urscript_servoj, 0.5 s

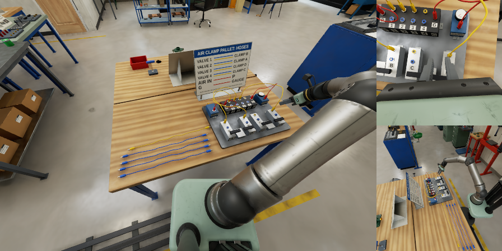R joints 57 42 12 78 29 56 -92, 543 -413 187, 47 24 -85, 47 -88 1, 24. Torso joints 592. Base. Head 0 55. Camera 5 150 713, 58 0 -82, 0 -100 0
servoj([0.9916, 0.7365, 0.2035, 1.3579, 0.4980, 0.9722, -1.6093])
rq_move(199)
set_torso([0.592])
set_base([0.000, 0.000, 0.0000])
set_head([0.0012, 0.9580])

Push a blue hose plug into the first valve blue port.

servoj([0.7588, 0.5233, 0.1291, 1.5283, 0.1762, 1.0698, -1.5304])
